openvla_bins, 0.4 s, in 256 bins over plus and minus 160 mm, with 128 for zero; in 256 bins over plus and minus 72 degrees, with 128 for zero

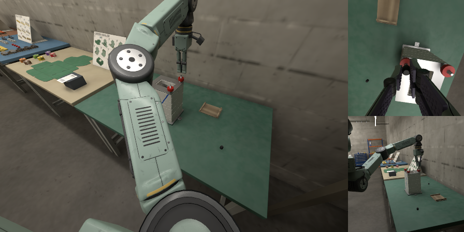R 42 -234 614, 1 70 71, -36 67 -65, 14. Base. Camera 571, 0 -70 -71

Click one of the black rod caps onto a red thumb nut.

121 126 130 128 128 128 0 128 128 128
